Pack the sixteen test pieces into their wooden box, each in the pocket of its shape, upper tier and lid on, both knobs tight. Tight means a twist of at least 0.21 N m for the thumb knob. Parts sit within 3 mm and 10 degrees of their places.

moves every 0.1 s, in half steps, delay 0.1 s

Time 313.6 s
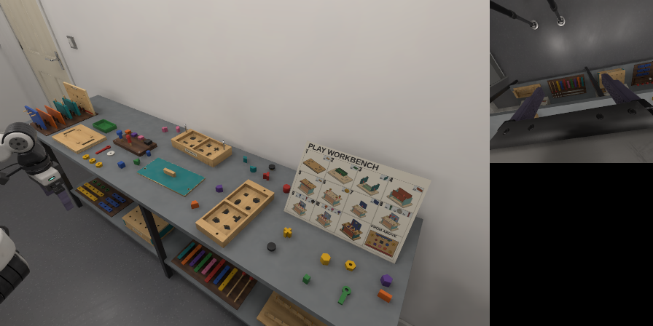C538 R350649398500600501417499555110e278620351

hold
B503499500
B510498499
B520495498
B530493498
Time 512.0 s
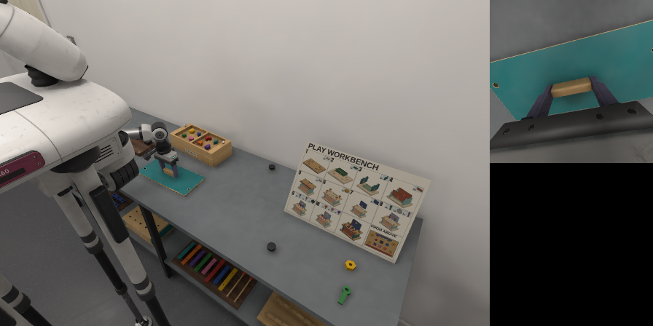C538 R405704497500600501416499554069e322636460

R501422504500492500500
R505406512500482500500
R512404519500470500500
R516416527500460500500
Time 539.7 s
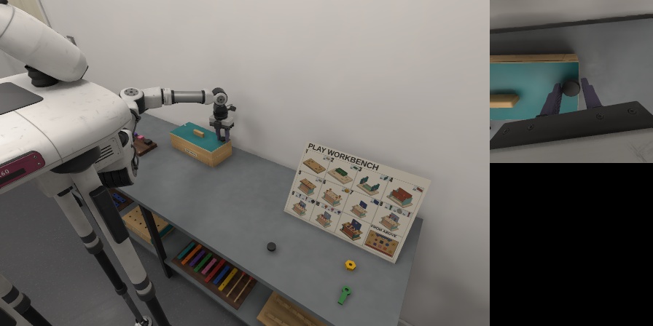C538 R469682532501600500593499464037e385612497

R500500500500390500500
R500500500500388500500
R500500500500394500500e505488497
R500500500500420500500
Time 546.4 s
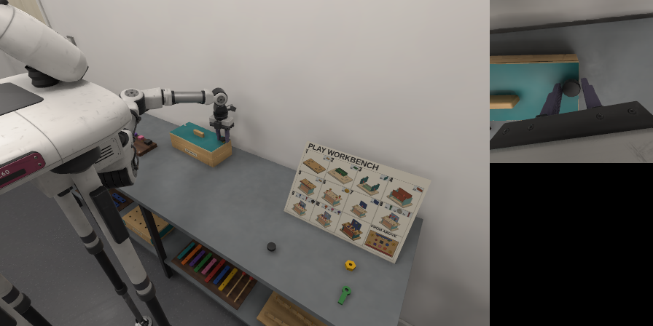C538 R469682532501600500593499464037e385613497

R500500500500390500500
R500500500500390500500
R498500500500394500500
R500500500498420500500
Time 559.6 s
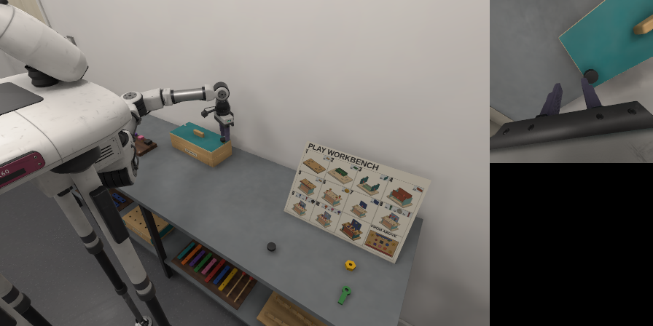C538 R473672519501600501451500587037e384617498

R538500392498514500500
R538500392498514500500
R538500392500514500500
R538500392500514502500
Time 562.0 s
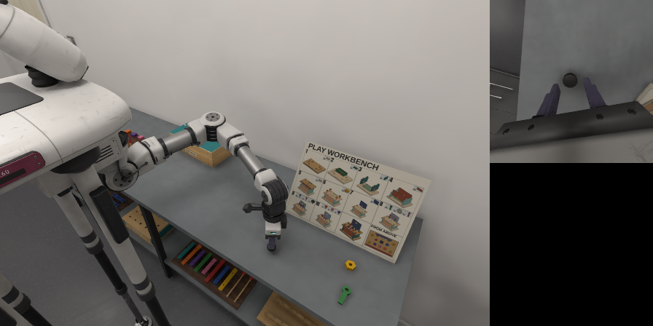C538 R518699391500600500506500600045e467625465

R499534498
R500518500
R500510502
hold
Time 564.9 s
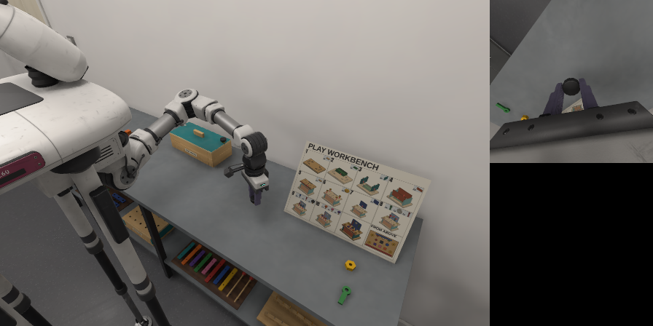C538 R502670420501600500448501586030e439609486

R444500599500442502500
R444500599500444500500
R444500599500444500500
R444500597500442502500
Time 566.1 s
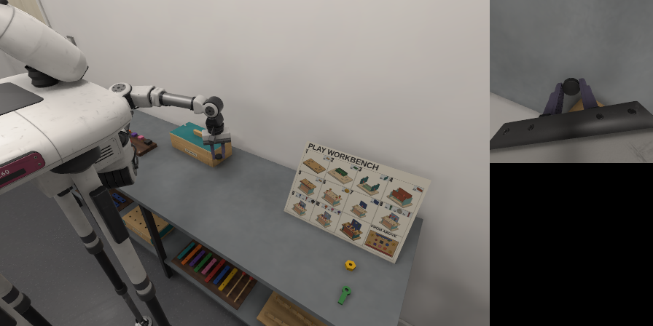C538 R467670482501600499402501478030e378607495

R444500599501444502500
R444502599502444500500
R444500597502444500500
R444500597500444500500
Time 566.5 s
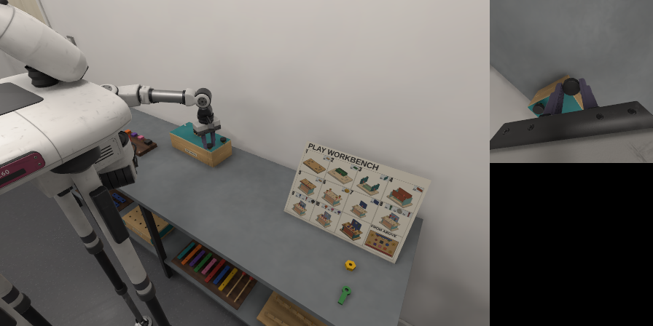C538 R454670504501600500420500440030e365606491

R446500600500444502500
R446502600500442502500
R444502597502442500500
R444500597502444500500
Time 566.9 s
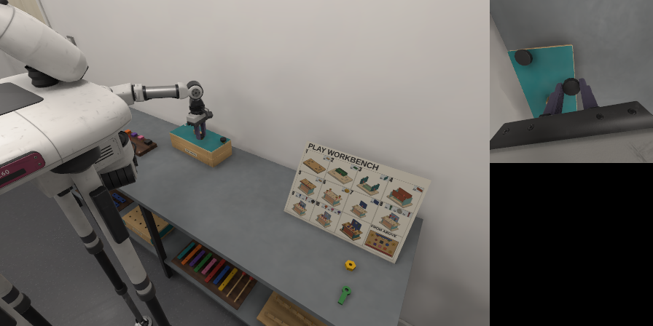C538 R441670528501600499458499409030e359607488

R444500599501444502500
R444500599501444502500
R444502599502444500500
R444504599502444500500
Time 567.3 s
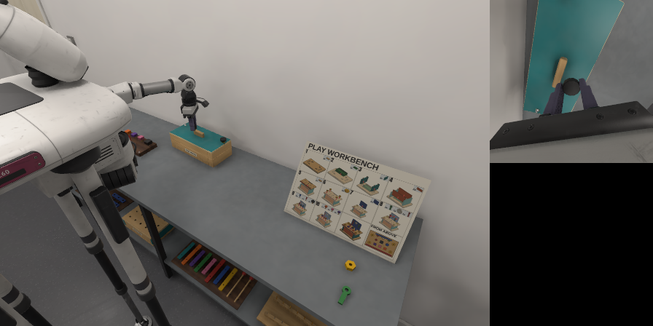C538 R430670547500600499494499400030e360608489

R446510598501444502500
R449512596501446502500
R453512587502450500500
R460510574502458500500
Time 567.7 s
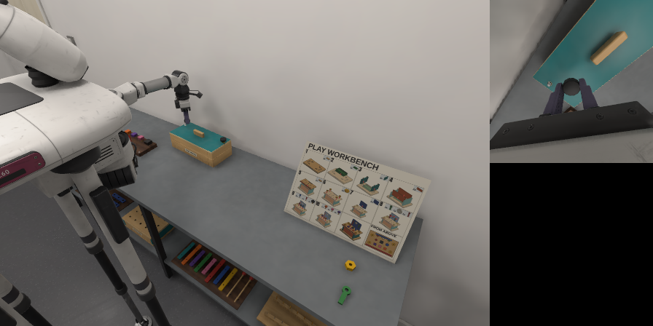C538 R417672570501600499540498408030e368613493

R472508553501470502500
R483506533501482502500
R494504517502492500500
hold
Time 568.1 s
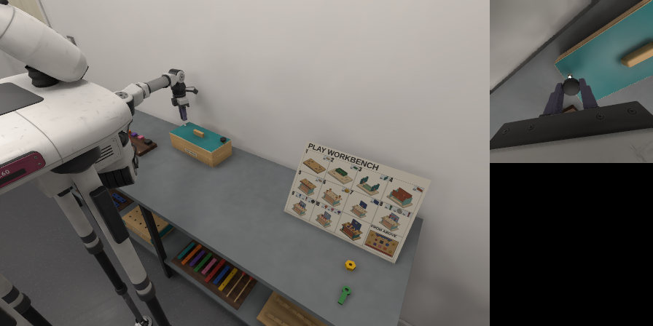C538 R412674578500600499554499416030e375616496

hold
hold
hold
R500500500
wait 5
R500504500
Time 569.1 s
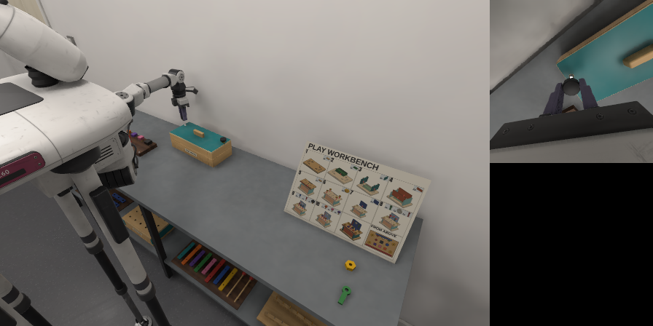C538 R412674578500600499554499416030e374616496

R500508500
R498514500
R498518500
R500520500
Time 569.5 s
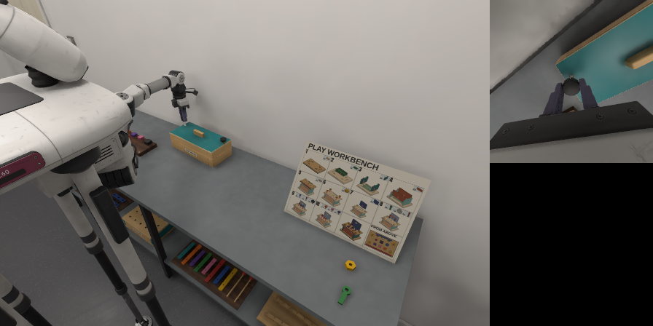C538 R412676578500600499554499416030e374616496

R500520500
R500518500
R500514500
R500508500
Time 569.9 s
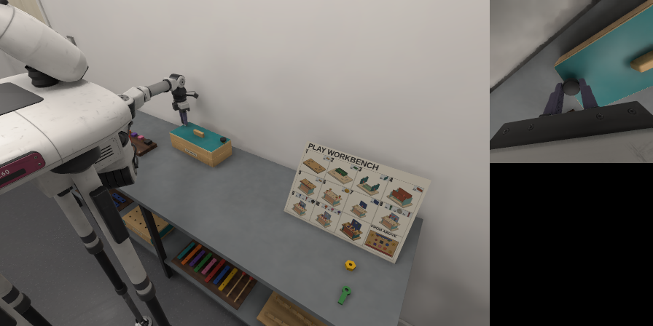C538 R412680578501600499554499416030e374618496

hold
hold
R498502500500534500500
R498502500500572500500
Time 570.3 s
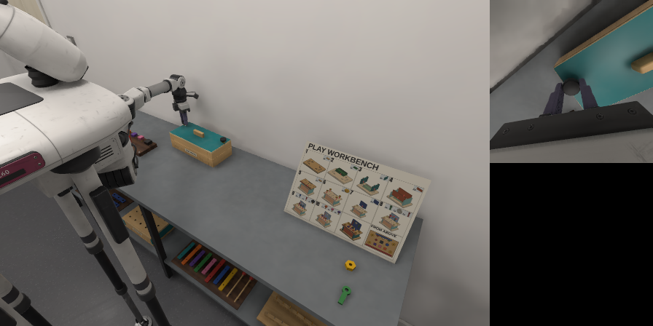C538 R412681578500600499551499414030e374619496

R498502500500592500500
R498502500500600500500
R498502500500606500500
R498502500500606500500
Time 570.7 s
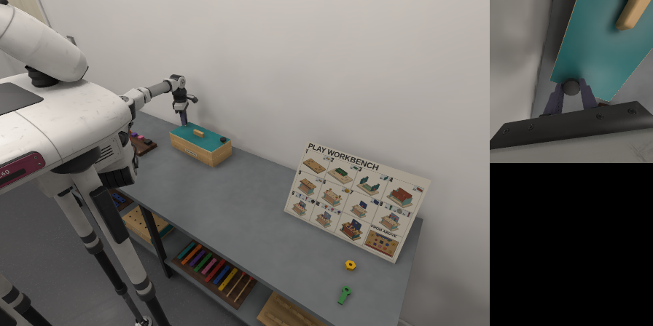C538 R412681578500600500485500401030e374620496

R498502500500606498500
R498502500500606498500
R498502500500606498500
R498502500500606498500
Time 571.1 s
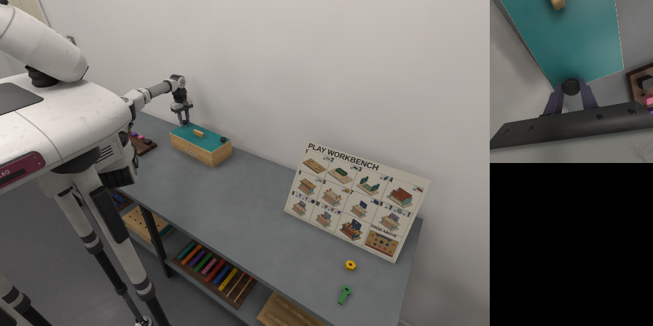C538 R412681578500600500419500441030e373621496

R498502500500606498500
R498502500500602498500
R498502500500578498500
R498502500498548500514
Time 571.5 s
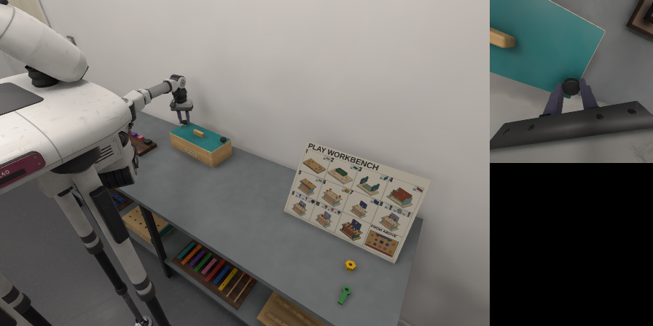C538 R412681578500600500401500512030e373622496

R498502500498524500507
hold
hold
R502500500500494498500
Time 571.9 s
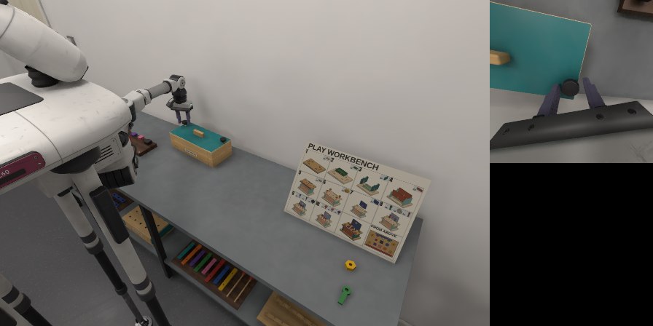C538 R412681578500600499404500527044e373622496

R502500500500466500500
R500500500500434500500
R500500500500414500500
R500500500500404500500
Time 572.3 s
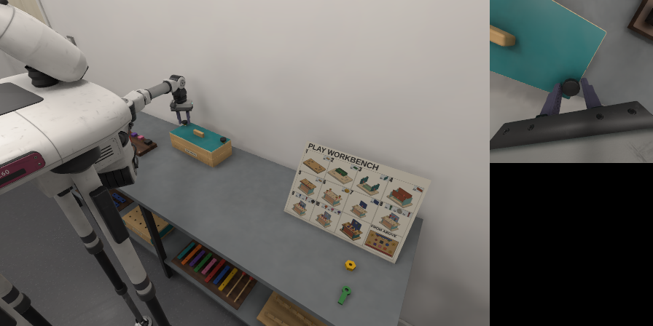C538 R412681578500600500400500494037e373622496

R502500500500400500500
R500500500500398502500
R500500500500398502500
R500500500500398500500
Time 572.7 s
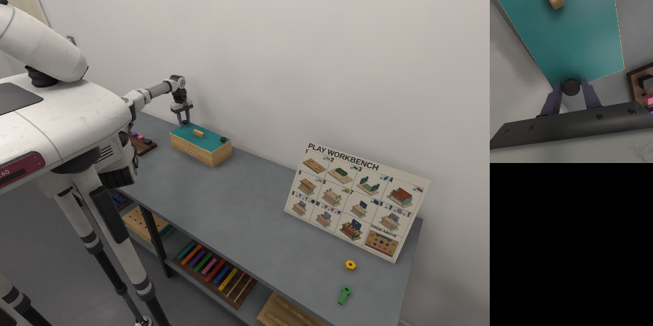C538 R412681578500600499438499421037e374621496

R498500500500398500500
R498500500500398500500
R500500500500398500500
R500500500500402502500
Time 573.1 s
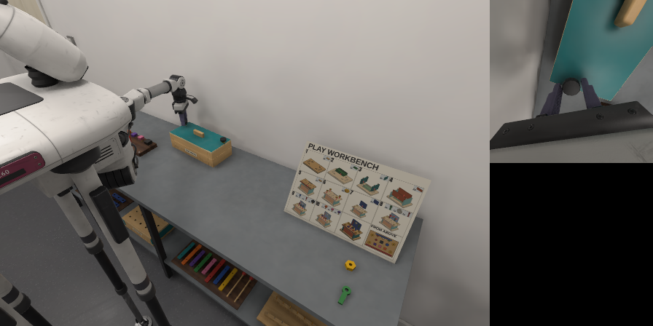C538 R412681578501600499501499400037e373621496

R500500500500426502500
R500500500502456500500
R500500500502480500500
R500500500500494500500
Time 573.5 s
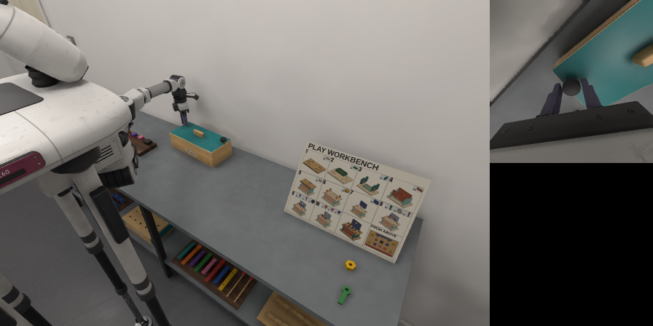C538 R412681578500600500547500412037e373620496

hold
R500500500500500500485
hold
hold
hold
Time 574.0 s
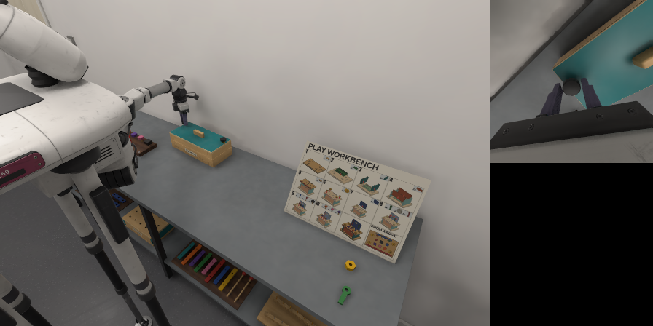C538 R412681578500600500548500412037e374620496

hold
hold
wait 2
R500500500500534500500
R500500500500570500500
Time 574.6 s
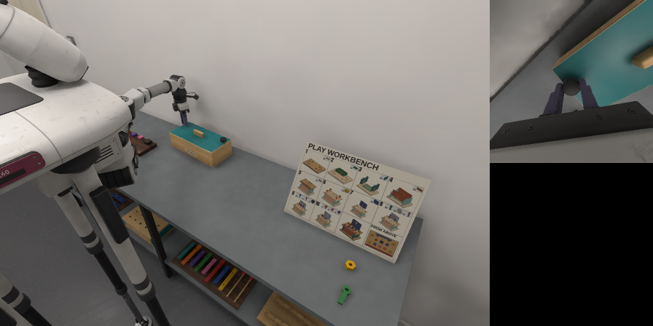C538 R412681578500600500539500408030e373620496

R500500500500590498500
R500500500500598498500
R500500500500602500500
R500500500500602500500
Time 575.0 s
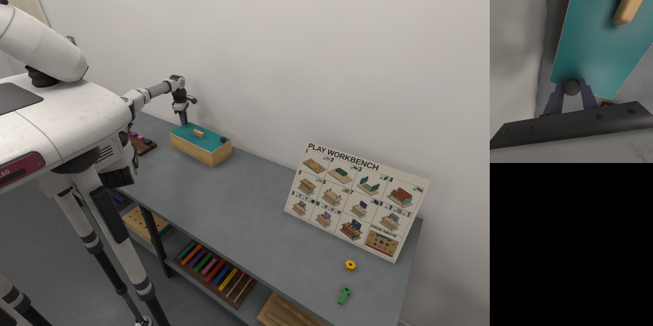C538 R412681578500600500469500405030e373621496

R500500500500602500500
R500500498500602500500
R500500498498602500500
R500500498498602500500
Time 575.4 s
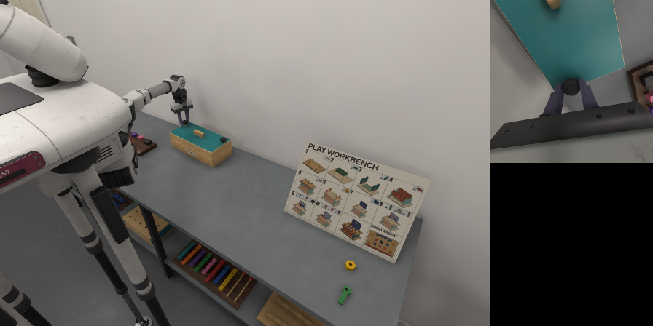C538 R412681578500600500412500453030e373622496

R499500498500602500500
R499500498500598500500
R499500498498574500500
R499500498498546500514
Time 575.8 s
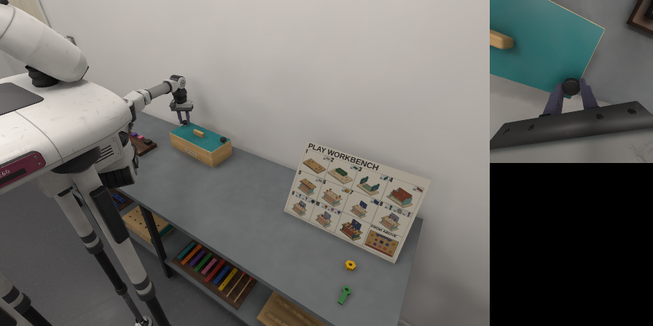C538 R412681578500600500402500519030e373623496

R499500498498522500507
hold
hold
R500500498500494500500
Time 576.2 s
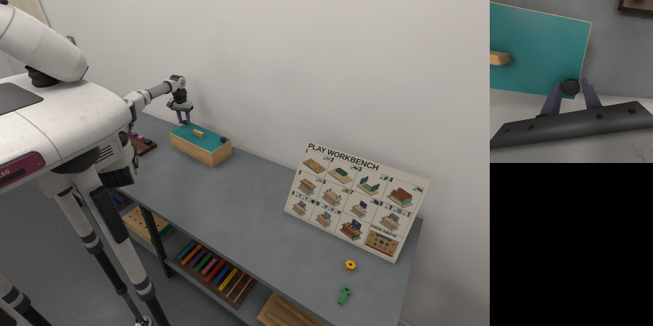C538 R412681578500600500404500529037e373623496

R500500500500466500500
R500500500500434500500
R500500500500412500500
R500500500500402500500
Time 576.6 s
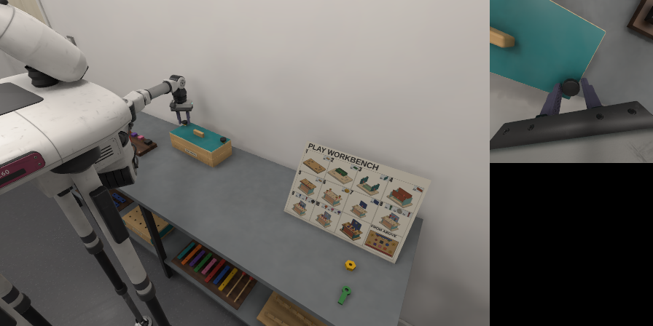C538 R412681578500600500400500495037e373623496

R500500500500398500500
R500500500500398500500
R500500500500400502500
R500500500500400502500
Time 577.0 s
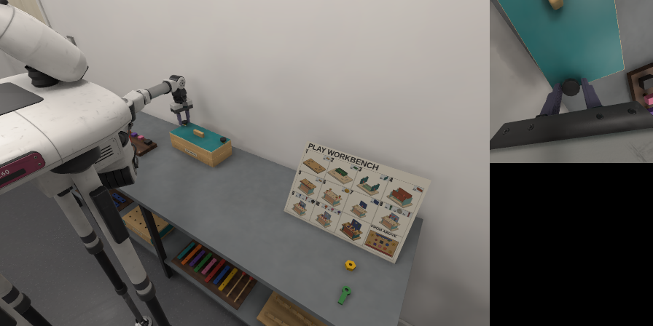C538 R412681578500600500431500428037e373622496

R500500500500398500500e500488498
R500500500500398500500
R500498500500398500500
R500500500500402500500
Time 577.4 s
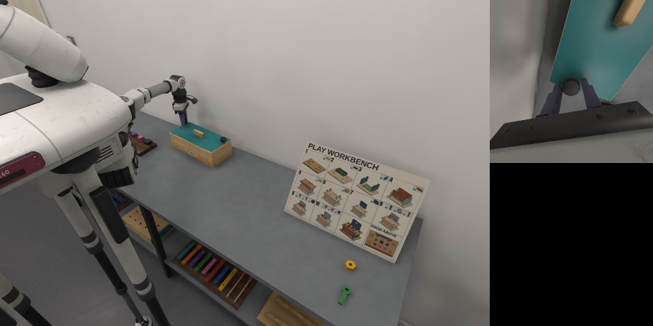C538 R412681578500600499500499400037e374620496

R498500500500426500500
R498500500500454500500
R500500500500478500500
hold
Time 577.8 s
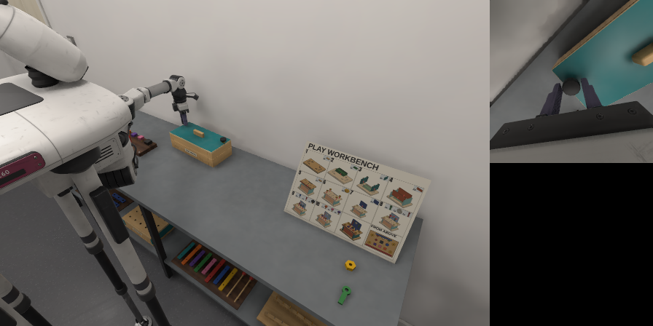C538 R412681578501600499546499411037e373619496

hold
R500500500500502500485
hold
hold
hold
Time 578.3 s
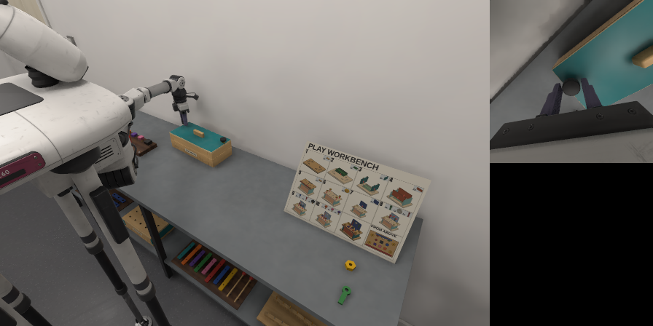C538 R412681578501600499547499412037e374619496

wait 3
R500500500502500500490
hold
hold
R500500500500534500500
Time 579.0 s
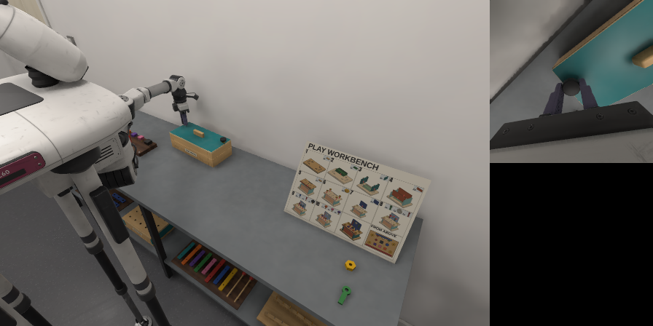C538 R412681578501600500547499412030e373619496

R500500500500568500500
R500500500500588500500
R500500500500598500500
R500500500500602500500
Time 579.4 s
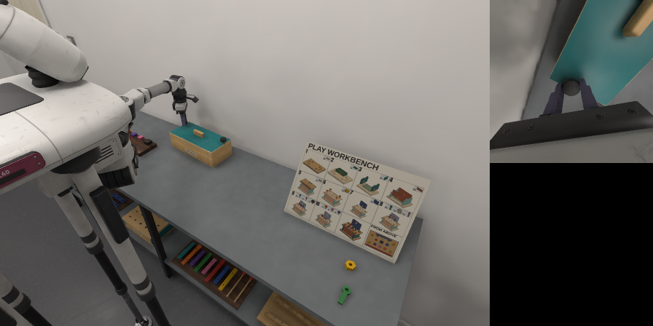C538 R412681578500600499497499400030e373620496

R500500500500602500500
R500500500500600498500
R500500498500600498500
R500500498500602498500
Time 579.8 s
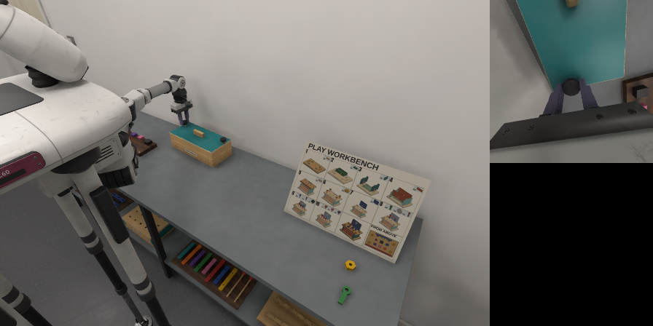C538 R412682578500600499429500430030e374621496

R500500498500602498500
R500500498500602498500
R499500498499598498500
R499500498499574498500
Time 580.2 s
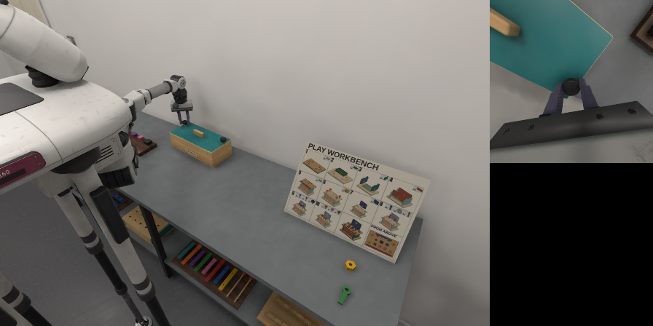C538 R412682578500600500400500498030e373622496

R499500498499546498514
R499500498499522498507
hold
hold
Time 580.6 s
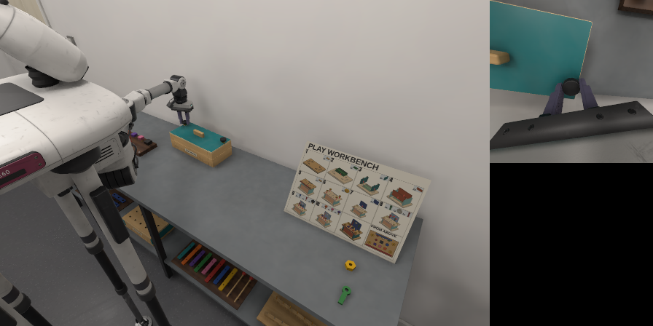C538 R412682578500600500404500529030e373622496

hold
hold
R502500500500494500500
R500500500500466500500
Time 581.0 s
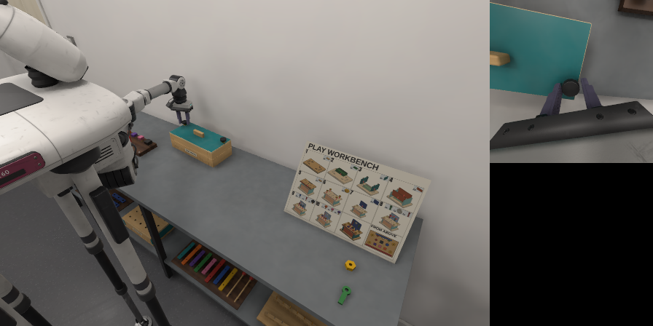C538 R412682578500600499404500528037e373623496

R500500500500434500500
R500500500500412500500
R500500500500402500500
R500500500500400502500
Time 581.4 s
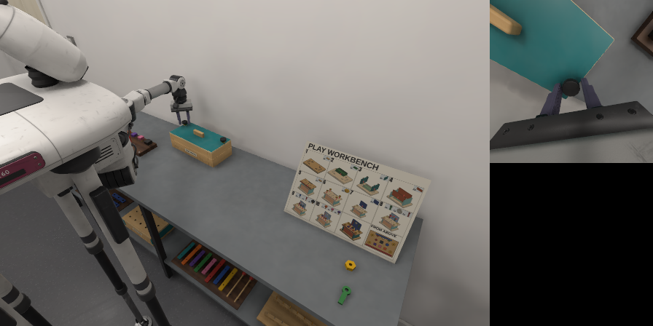C538 R412682578500600500403500477037e373622496

R500500500500398502500
R500500500500398500500
R498498500500398500500
R500498500500398500500
